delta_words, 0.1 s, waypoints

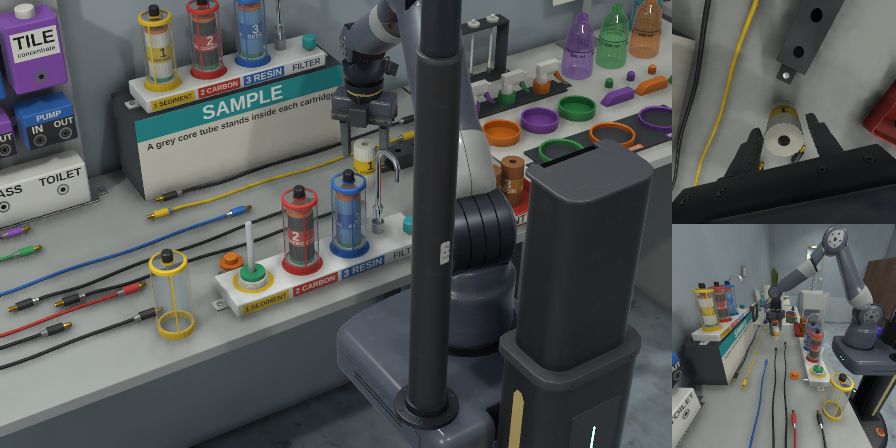R 33 1081 1756, 1 100 0, 95 -1 -30, 57. Base. Camera 1949, -1 58 82, 100 2 0

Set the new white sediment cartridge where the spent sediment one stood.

R up 1 tipaway 0 close 40 B500500500
